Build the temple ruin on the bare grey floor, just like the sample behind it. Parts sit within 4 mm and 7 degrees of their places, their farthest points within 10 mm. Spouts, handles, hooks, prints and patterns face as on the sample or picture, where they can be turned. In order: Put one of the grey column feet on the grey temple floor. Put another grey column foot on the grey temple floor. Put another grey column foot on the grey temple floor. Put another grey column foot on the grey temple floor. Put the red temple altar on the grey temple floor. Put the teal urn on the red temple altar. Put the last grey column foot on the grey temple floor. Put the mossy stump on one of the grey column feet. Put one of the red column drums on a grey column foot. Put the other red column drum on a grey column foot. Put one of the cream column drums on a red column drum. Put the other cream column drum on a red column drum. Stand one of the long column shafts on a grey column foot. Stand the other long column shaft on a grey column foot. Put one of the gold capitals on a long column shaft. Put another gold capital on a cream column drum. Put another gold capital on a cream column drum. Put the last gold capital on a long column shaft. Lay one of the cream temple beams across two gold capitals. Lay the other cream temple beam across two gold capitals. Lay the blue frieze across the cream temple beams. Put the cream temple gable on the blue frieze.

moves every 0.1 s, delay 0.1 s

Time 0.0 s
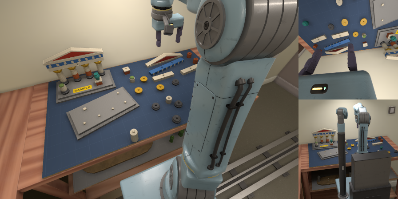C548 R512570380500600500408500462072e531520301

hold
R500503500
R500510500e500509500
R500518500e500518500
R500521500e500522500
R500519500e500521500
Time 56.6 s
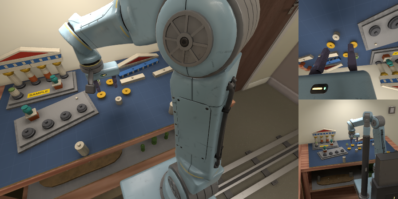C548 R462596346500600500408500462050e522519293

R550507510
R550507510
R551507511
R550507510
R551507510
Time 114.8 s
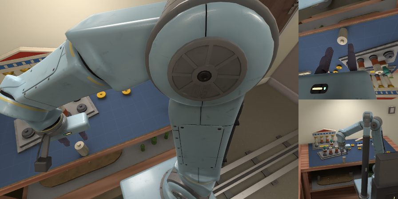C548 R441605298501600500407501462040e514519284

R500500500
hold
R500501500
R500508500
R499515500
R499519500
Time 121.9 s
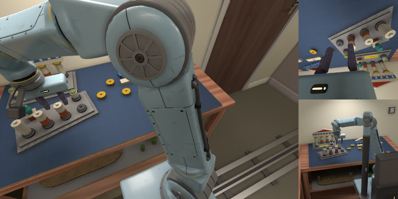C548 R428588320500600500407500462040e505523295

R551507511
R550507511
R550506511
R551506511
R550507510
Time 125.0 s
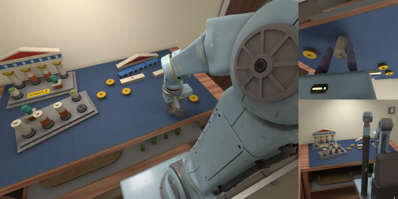C548 R522617340501600500407500462040e535517275

R501501501
R502500501
hold
R501500500
hold
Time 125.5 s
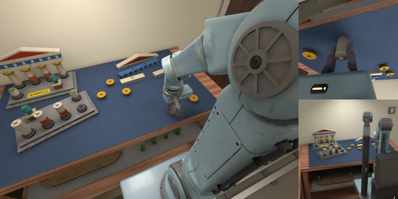C548 R522618340501600500408500462027e534517276

hold
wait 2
R497493500
R492485500
R477481500
R462482500
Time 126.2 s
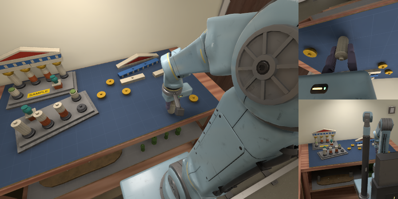C548 R521614340501600500407500462027e535517274

R452484500
R448487500
R446491500
R446493500
R447493500
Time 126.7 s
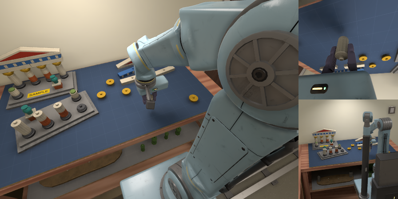C548 R495606340501600500407501462027e531517278

R446493500
R446493500
R445493500
R445493500
R446494500
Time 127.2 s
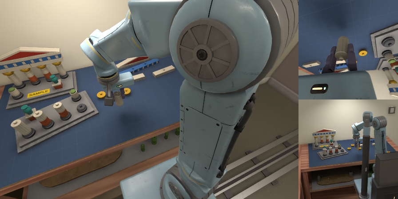C548 R466603340501600500407501462027e520519289

R447495500
R446496500
R451498500
R458502500
R473506500
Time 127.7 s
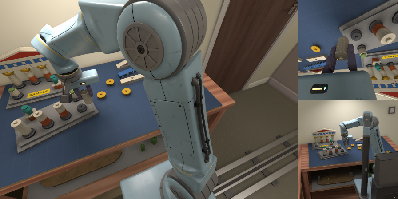C548 R437600340501600500407501462027e504524301

R485508500
R495506500
hold
hold
hold
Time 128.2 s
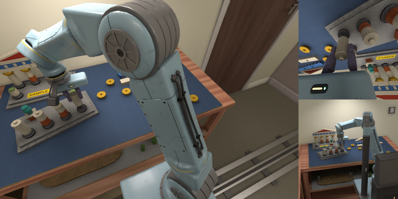C548 R429603340500600500407500462027e498527304

R501503501
R501507501
R500508500
R500508500
R500507500
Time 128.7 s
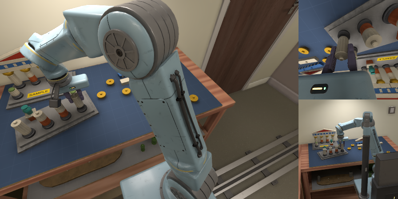C548 R429606340500600500407500462027e497527305

R500507500
R500508500
R500508500
R500503500
R500499500
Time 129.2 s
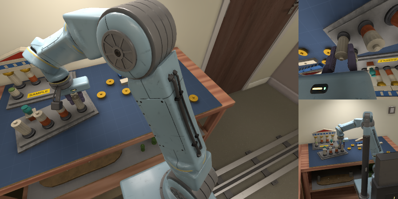C548 R429608340501600500407501462027e497528305

hold
hold
R500498500
hold
R500499500500500500510
R499499500500500500508
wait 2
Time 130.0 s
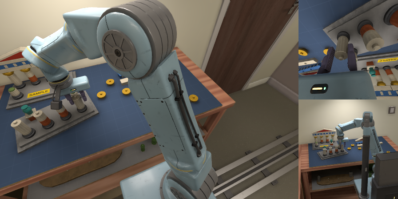C548 R429607340500600500407500462035e497528305

R500501500
hold
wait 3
R499496499
R499490499
R499478500
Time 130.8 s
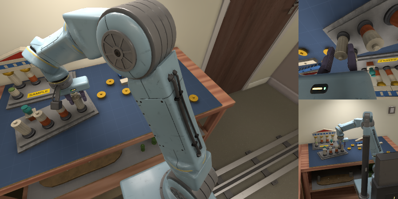C548 R429607340500600500407500462035e497528305

R501469501
R504464506500499500500
R509469514500497500500
R515493525500494500500
R520517533500491500500
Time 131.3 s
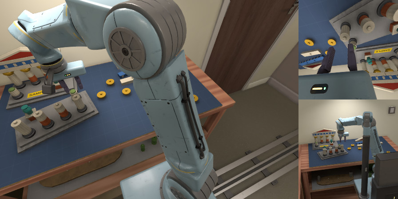C548 R431591345500600500409500459035e501526304

R522532535500491500500
R521536531500492500516
R514537522500494500500
R509536514
R504527506
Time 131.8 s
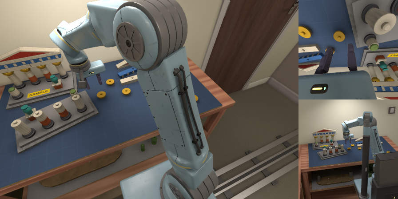C548 R441607359500600500415500447045e501528311

R502518502
R500508500
hold
R500500500
hold
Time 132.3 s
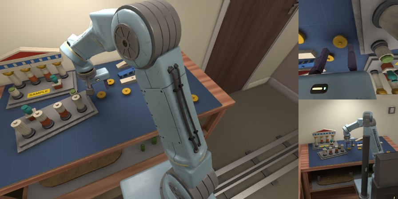C548 R442615361500600500415500447051e500530314

R500501500
R500508500
R500515500
R500518500
R500516500
R500510500
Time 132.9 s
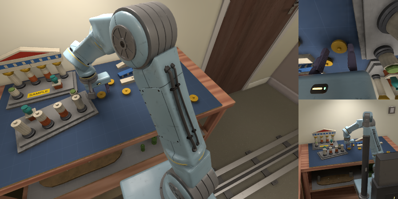C548 R442622361500600500415500447051e499531316

R500505500500500500475
R501502500
R502501501
hold
hold
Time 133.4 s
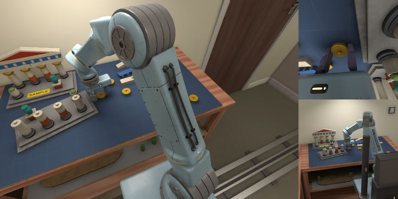C548 R442624361500600500415500447039e498532317

hold
hold
hold
R500492500
R500482500
R498468499
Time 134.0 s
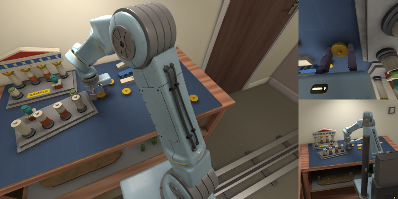C548 R442621361500600500415500447038e498532316

R495458497
R490453491
R484455485
R476461477500502500500
R470470471500503500500
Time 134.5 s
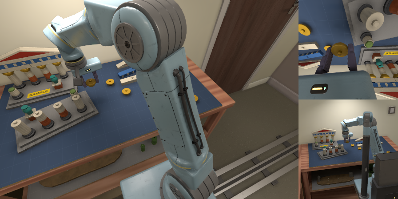C548 R437599356500600500415500447038e501528310

R464480467500503500500
R462488466500504500500
R462494465500504500500
R462498464499504500500
R460500463499504500500
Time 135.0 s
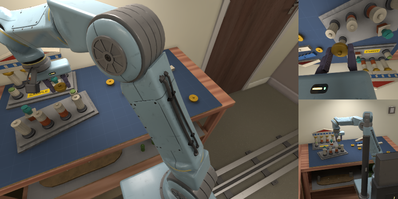C548 R417590338501600500411501454038e493529305

R460500464500504500500
R461501464500504501500
R462502464500504501500
R465504467500503500500
R470507473500502500500
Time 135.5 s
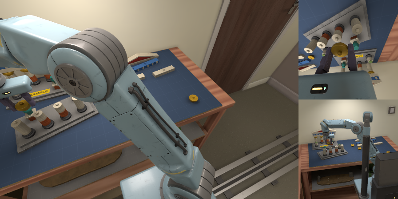C548 R394591317501600500408501461038e474538299

R481510483
R491510492
R497506497
hold
hold
